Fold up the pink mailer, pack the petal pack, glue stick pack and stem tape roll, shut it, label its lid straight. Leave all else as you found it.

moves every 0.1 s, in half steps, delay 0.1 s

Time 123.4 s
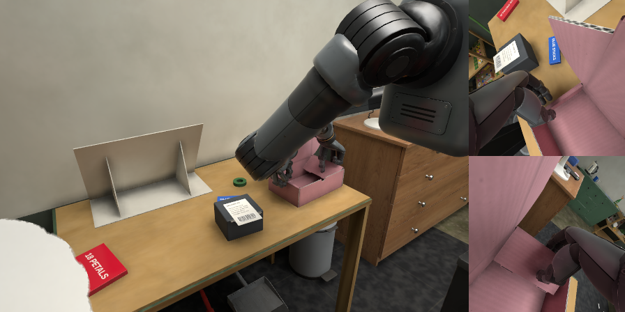C524 R584630504496600497583505555040t516519624i526575625m506575625r487540566e646547479 L539623474538589526574454549028t517476623i526431624m506431624r487459561e509564390

L502498503i500501500m500501500r500500504
hold
Li500501500m500501500
hold
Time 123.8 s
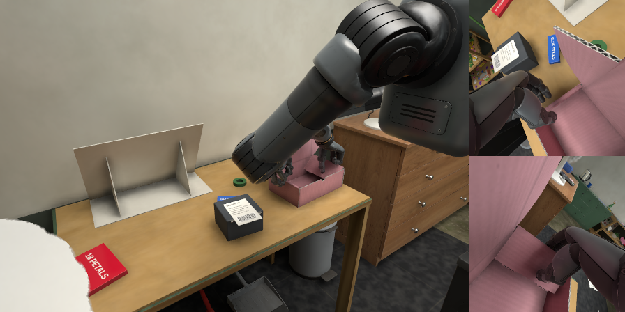C524 R585630505497600498583504555040t517519624i526575625m506575625r487540566e645547479 L540622474540588526573453549031t517477623i526430624m506430624r487460566e509564390

hold
Rt501499500 L499502498
Rt501499499
L500500500
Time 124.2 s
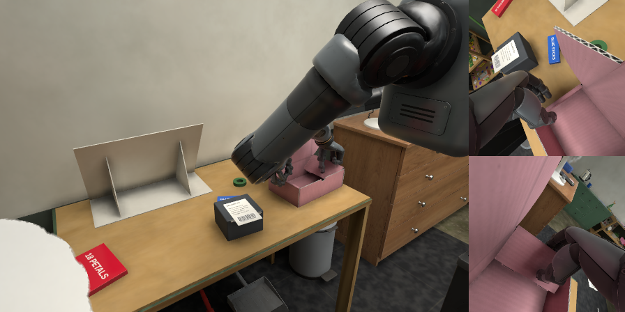C524 R585630505497600498583504555040t517519624i526575625m506575625r487540566e646547479 L539622474540588526573453549030t517477623i526430624m506430624r487460566e509564390

hold
hold
Rt500499500i500499500m500499500 L497498499502500499500
R500502500505500493500i500495500m500494500e479492503 L490488494509502488500
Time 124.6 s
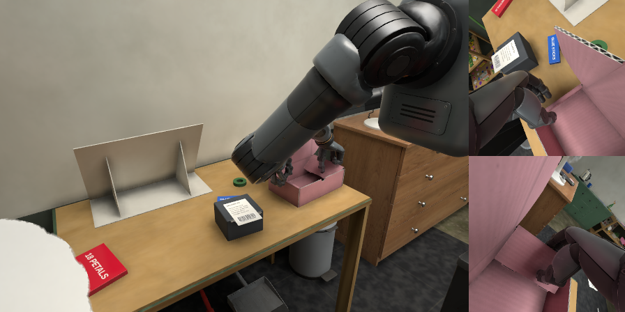C524 R585630505497600498583504555041t517518623i526575625m506576625r487540566e646547479 L539622474540588526573453549030t517477623i526430624m506430624r487460566e509564390

R501504502512500484500t500499501e459486505 L482480489516502477500
R500504500511500482500i500495500m500498500 L479480487517500474500
R498504501508500486500i499495500m500501500e467492499 L479486487516500477500e477494449
R504504502507500489500i500497500 L489492493510500485500
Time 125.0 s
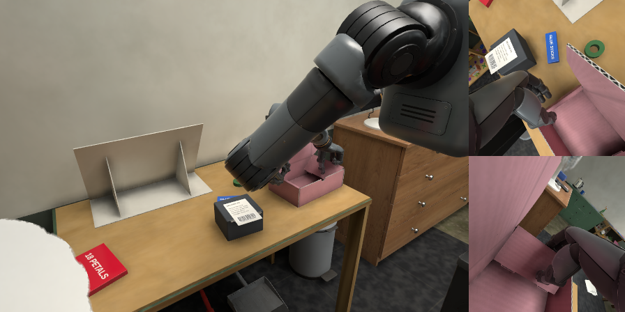C524 R585630505505600503583494555038t517517624i526571625m506571625r487540566e640545479 L537619473551579534566439544030t517477623i526430624m506430624r487460566e505564381

R506504506507500492500t500508499i500497499m500495499r500500499e478494499
R506506506r500500498e485490502
R505506504t501508499i500497499m500494499e493490504
R507506505e500490504
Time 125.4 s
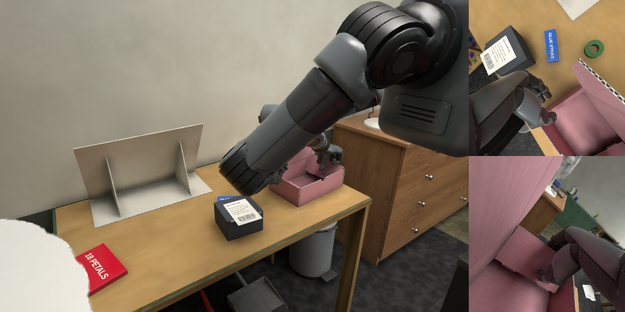C524 R586631506511599507583487555032t516520623i525568624m506569624r487540565e635543479 L535617472556574537562433541030t517477623i526430624m506430624r487460566e503563377

R506506503498500504500t501507499i500496500m500497499r500500499e506492506
R507506505497500506500t501507499m500497499e513494506
R507510505495500507500t500507499r500500499
R506514503t500508499i500497499m500497499
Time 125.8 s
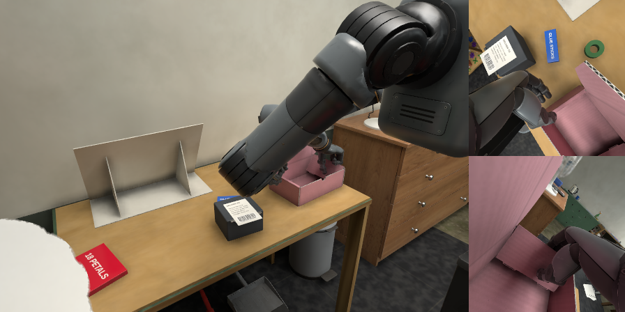C524 R587632506509599506583489555029t517521623i525566624m506566624r487540563e636541481 L535617472556574537562433541030t517477623i526430624m506430624r487460566e503563377

R503518501i500497499m500497500
R502520499t500508499m500497500
R502524499t501507499i500497500m500497500
R503528501t501508499i500496500m500496499r500501501
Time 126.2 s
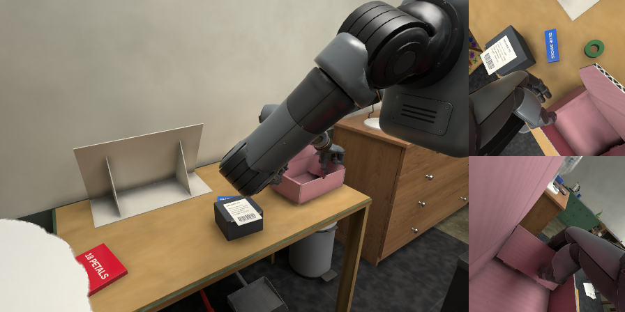C524 R587632506509600504583490555024t517524623i525564624m506564624r487540561e637541481 L535617471556574537562433541030t517477623i526430624m506430624r487460566e503563377

R503530501t501509498i500495499m500495498
R503532501t501511498i500494499m500494499
Rt501511498m500494499r500500502
Rt501511497i500494498m500494498
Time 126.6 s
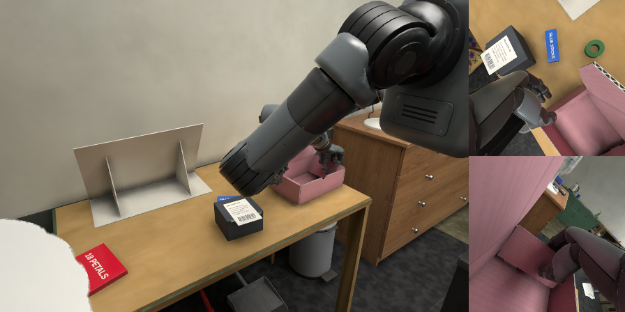C524 R587632507510599504583490555018t517527623i525562624m506562624r487541559e636541480 L536617471556574537562433541030t517477623i526430624m506430624r487460566e503563377

R503530501t501513497i499493498m500493498r500500502
R503530501501500506500t501514496i499492498m500492497
Rt501515496
Rt501516496m500492497r500500502 L500502507
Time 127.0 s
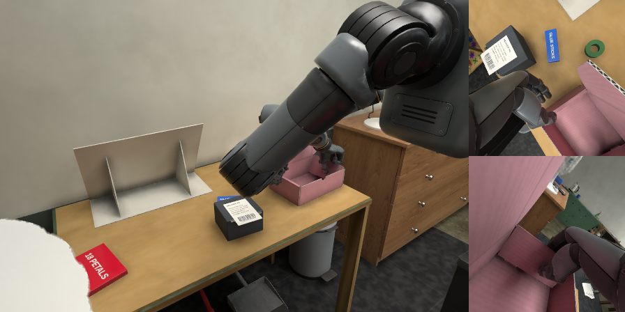C524 R587632506509599504583490554017t517528623i525561624m506561624r487541558e636541481 L535617471556574537562433541030t517477623i526430624m506430624r487460566e503563377

L500502512
Rt502517495i499491497m500491497
Rt502518494
Rt502519494i499491497r500501502
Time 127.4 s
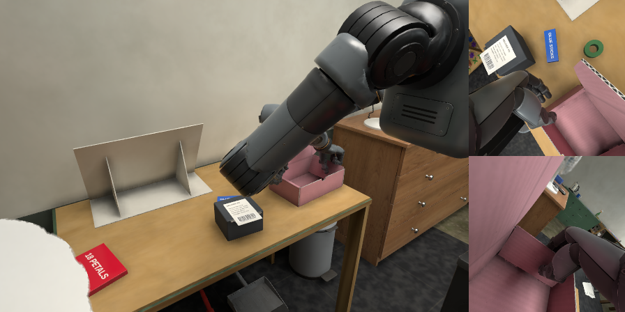C524 R587632506509600504583490554015t517529623i525560624m506560624r487541557e636541481 L536617472556574537562433541030t517477623i526430624m506430624r487460566e504563378

Rt502520493i499491497m500491496
hold
R503526501t502517495i499492497m500492497r500500502
R503514501t501506498i500497499m500497499r500500501
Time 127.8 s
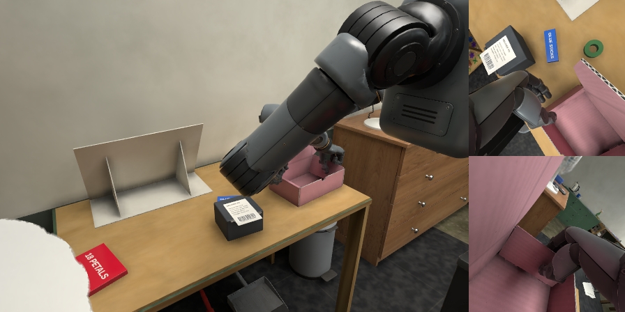C524 R587632506509600504583490554014t517529623i525560624m506560623r487542556e636541481 L536617472556574537562433541030t517477623i526430624m506430624r487460566e504563378

R500498500t500499500i500501500m500501500
R494492497505500497500t500499500i500502500m500502500 L500502504
R488490491510500489500t500499500i500502500m500502500
R487492489513500483500t500499500i500502500m500502500e447492489
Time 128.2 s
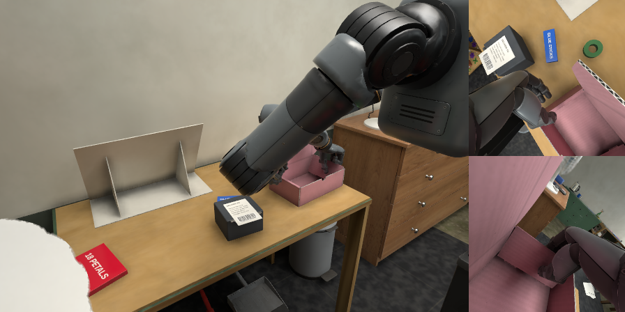C524 R587632507509599505583489554020t517526623i525562624m506562624r487542557e636541481 L536618473556574537562433541030t517477623i526430624m506430624r487460566e503563378

R492494493516500479500t500498500i500502500m500502500e438488485
R495496499516500479500e439490482
R497500502515500478500
R498504501515500478500m500500499
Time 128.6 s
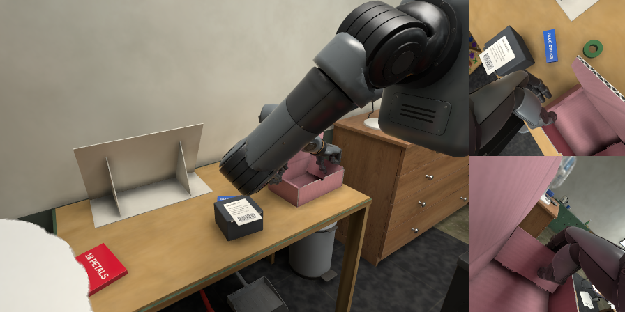C524 R586630505523596515580472553026t516523623i525566625m506566624r487542557e625539478 L535617473556574537562433541030t517477623i526430624m506430624r487460566e504563378

R499504498514500480500e450510466
R499502498509500488500t501501499m500499499
R499500498504500495500
R500502500i500499499
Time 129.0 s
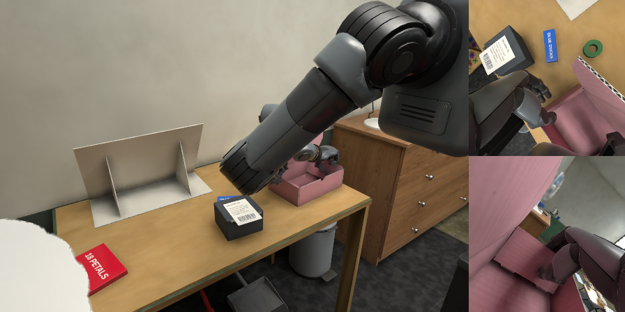C524 R586631506536590524576457549026t517523623i525566624m506566624r487542557e615541472 L535617473556574537562433541030t517477623i526430624m506430624r487460566e504563378

hold
Rt501500501i500501500m500501500r500498507
Rt501507500i500497500m500498500r500498508
Rt501516497i499493499m500494498r500500504
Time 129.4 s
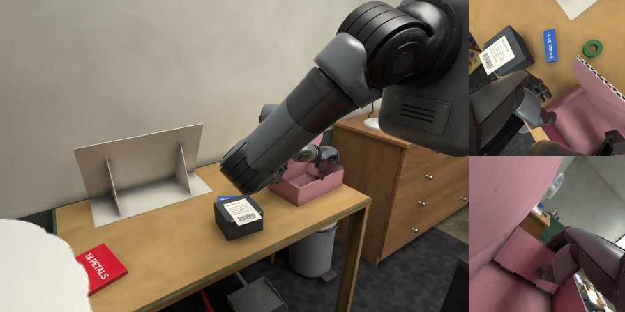C524 R586631506536590524576457549027t517523623i525566624m506566624r487541559e615541472 L536617473556574537562433541030t517477623i526430624m506430624r487460566e504563378

Rt501514497r500501499
R502502499t501513497i499492498m500493498r500500497
Rt501508499i500494499m500495499r500500497
Rt500504499i500496499m500497499r500500497
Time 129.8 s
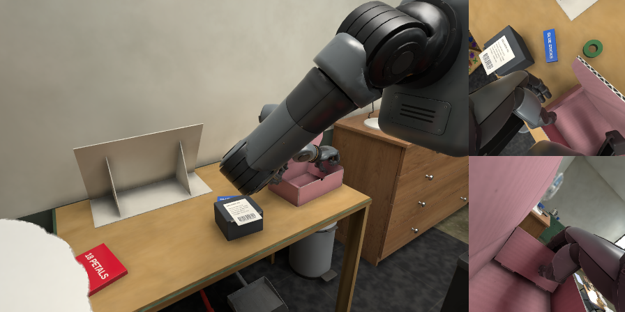C524 R586631506536590524576457549020t517528622i525564624m506565623r487541562e615541472 L536618473556574537562433541030t517477623i526430624m506430624r487460566e504563378

Rt500502500i500497500m500498500
Rt500501500i500498500r500501498
R502502499t501508498i500494498m500494498r500501500
R503502501t502519494i499488496m500489496
R504500502t502520494
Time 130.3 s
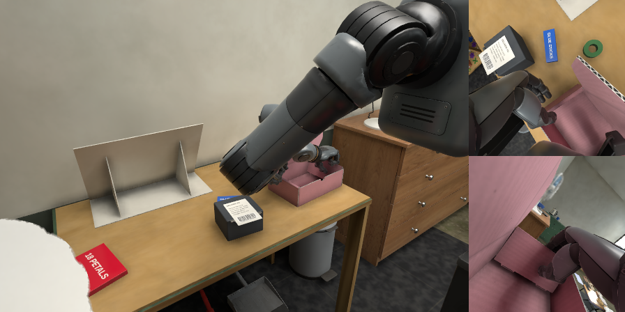C524 R586631506536590524576457549019t517528623i525563624m506564624r487542559e615541472 L536618473556574537562433541030t517477623i526430624m506430624r487460566e504563378

R505498501t502522493i499487496m500489496
Rt502522493m500489496
Rt502523492i499487496m500488495
R501500502t503525491i499486495m500488495
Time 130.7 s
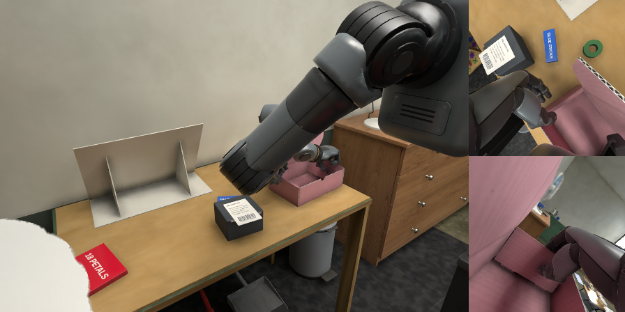C524 R587630506536590524576457549016t517529623i525561624m506562624r487542559e616541473 L536618473556574537562433541030t517477623i526430624m506430624r487460566e504563378

hold
R503498501500500500500t503526491i499486495m500487495r500500499
R503498501498500504500t503527489i499485494m500487494
R503498501497500506500t503528489m500487494
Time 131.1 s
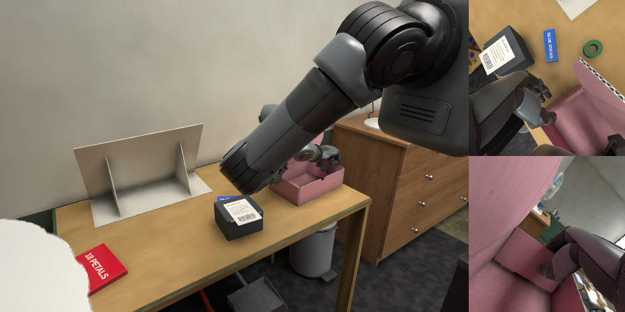C524 R587630506536590523576457549015t517530623i525561624m506561624r487542559e616540473 L535618473556574537562433541030t517477623i526430624m506430624r487460566e504563378

R503498501495500507500t504529488i499485494m500486493
R503498501494500506500
R501496502494500506500t504529488i499484494m500486493r500501499
R503496501495500507500
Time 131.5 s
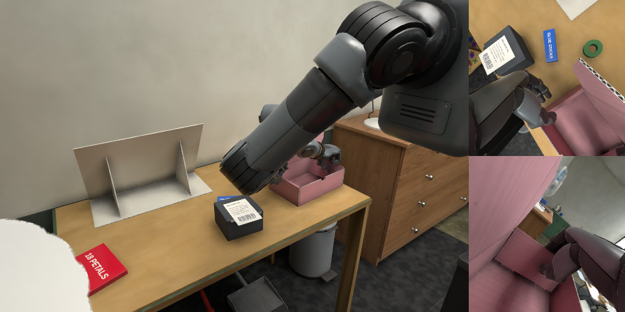C524 R587630506531593520578463551013t516531622i525560624m506561624r487542558e619539476 L536618473556574537562433541030t517477623i526430624m506430624r487460566e504563378

R503498501495500507500t505532486i498481493m500483492
R503500501497500506500t505533485
R501498502497500506500
R501498502496500505500t505535484r500500499
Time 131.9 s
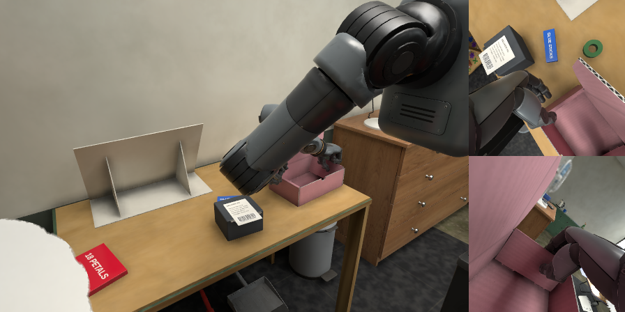C524 R587630506525595517580470552011t516531622i525559624m506559623r486543557e623537479 L536618473556574537562433541030t517477623i526430624m506430624r487460566e504563378

hold
hold
R502504499498500504500
R502508499495500507500t505531486i499483493m500486493
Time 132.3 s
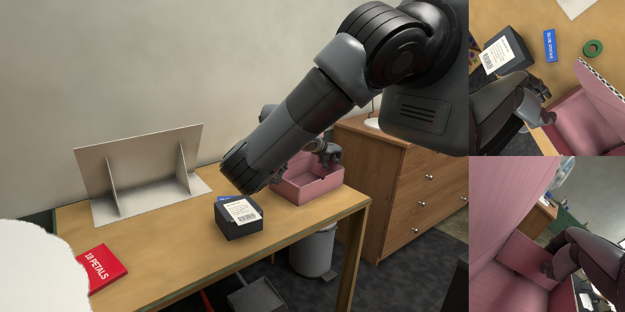C524 R587629507523596515580473553010t516532623i525558624m506559623r486543556e624536480 L536618473556574537562433541030t517477623i526430624m506430624r487460566e504563378

R503510501493500508500t505529488i499484494m500487494
R503512501492500510500t504527489i499485494
R503518501491500512500t504526490i499486494m500488495
R503522501491500512500t504525491i499487495m500489496
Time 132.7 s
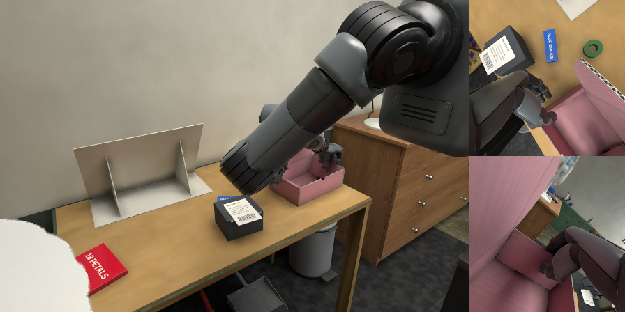C524 R587630507517598511582480553010t516532623i525558624m506559623r486543556e628535481 L536617473556574537562433541030t517477623i526430624m506430624r487460566e504563378

R503524501491500512500t504524491
R503526501492500510500i499488495
R502530499494498506500
R502532499
